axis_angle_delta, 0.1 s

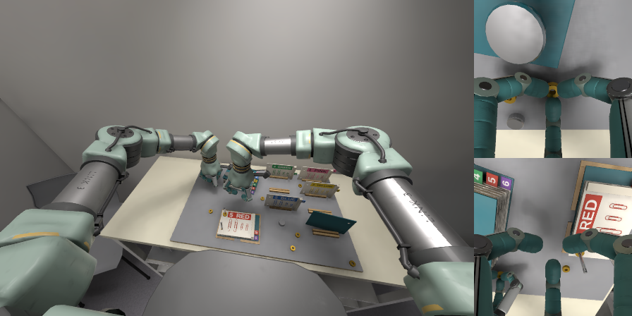R 484 53 102, 1 0 -100, -92 39 -1, 25, tips 0 -21 133, 17 10 133, -18 10 133. L 585 199 28, 0 0 -100, -87 -50 0, 11, tips 0 14 132, 12 -7 132, -12 -7 132. Base. Camera 111 13 629, 74 11 -67, 15 -99 0

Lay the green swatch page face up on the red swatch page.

right position: 5.4 -5.2 0.9; rotation: 0.02 -0.14 0.99 6.6; gripper: 2.5; thumb: 0.0 0.0 0.0; index: 0.0 0.0 0.0; middle: 0.0 0.0 0.0
left position: -2.5 -1.0 4.3; gripper: 0.0; thumb: 0.0 -0.2 -0.1; index: -0.4 0.1 -0.3; middle: 0.5 0.2 -0.3
base: 0.0 0.0 0.0
